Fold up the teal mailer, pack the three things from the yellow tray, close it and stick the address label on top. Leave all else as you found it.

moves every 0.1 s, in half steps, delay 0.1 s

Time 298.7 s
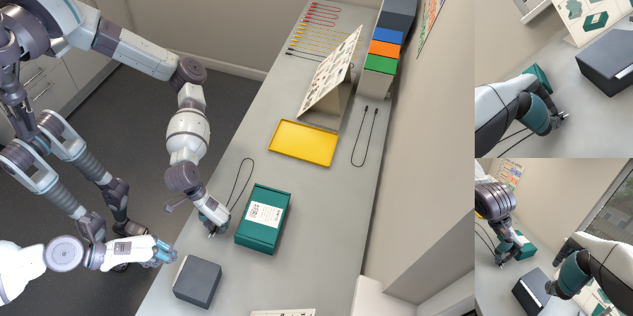C553 R440726335542591503591458507022t521528653i522588654m509554593e294655286 L472770380496600502409496540001t523458652i524428654m509446584e447707507

Lt500509500i499489500m500500503
Lt499512500i498489500m500499504
Lt499508500m500499505
Lt499502500m500500503
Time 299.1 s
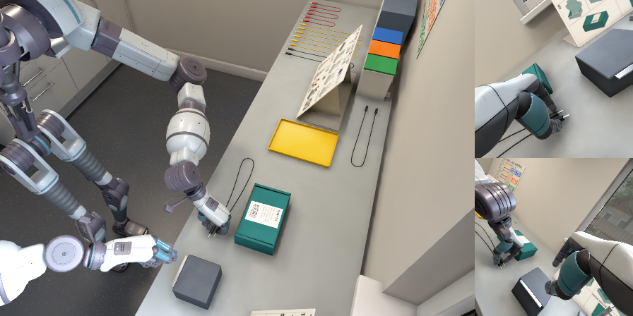C553 R440726335542591503591458507022t521528653i522588654m509554593e294655286 L472770380496600502409496540014t522467653i523419654m509445586e447707506

Lt500499501m500500503
L500494500m500500503
L498466501
L498440507499502498500t500502500i500497500m500500502
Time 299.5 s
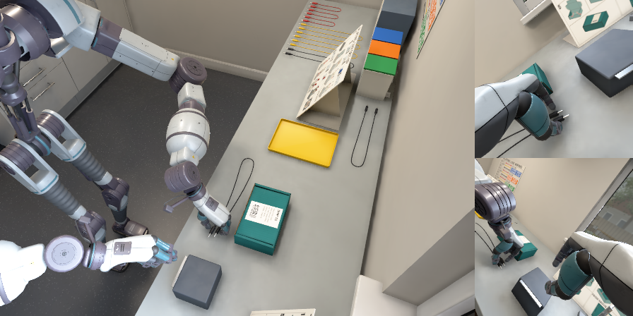C553 R440726335542591503591458507022t521528653i522588654m509554593e294655286 L472770380496600502409496540018t522469653i523416654m509445591e447707507

L502428532498506497500t500506500i499494500e518470542
L507438563496510495500e514464576
L516446590494512492500e509462608
L521448603493514491500e500458625
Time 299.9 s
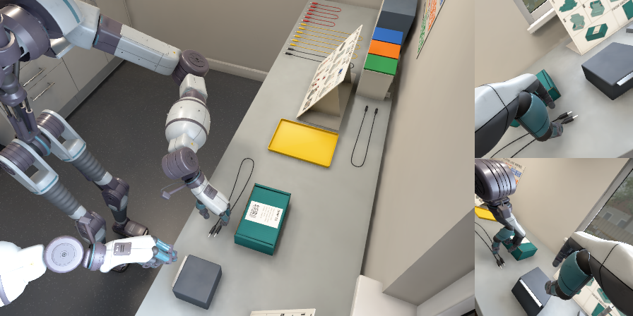C553 R440726335542591503591458507022t521528653i522588654m509554593e294655286 L473757386499600501410498544025t522474653i522410655m509445592e450702514

L522454611493516491500e492456634
L522452611493516491500e483448636
L522454611493516491500e477444634
L522452611493516491500e470438632
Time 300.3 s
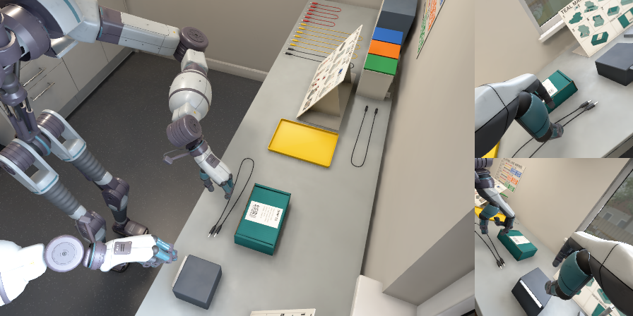C553 R440726335542591503591458507022t521528653i522588654m509554593e294655286 L477747407506600495415507553027t521475653i522410655m509445592e448693540

L522454611493516491500e462434628
L522452611493516491500
L523452609493518491500
L521454609493518491500
